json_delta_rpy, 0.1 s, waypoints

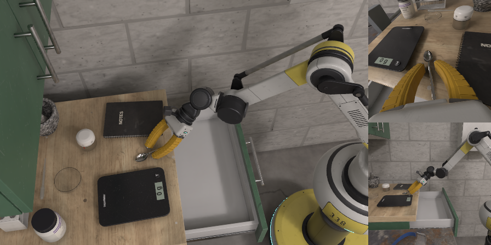R 391 -635 922, 73 -30 -62, -38 -93 0, 26. Camera 809 -129 2055, -43 -36 -83, -61 79 -3

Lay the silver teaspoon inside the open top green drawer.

{"arm": {"position": {"x": 0.1, "y": 0.2, "z": -0.3}, "grip": 0.15}}
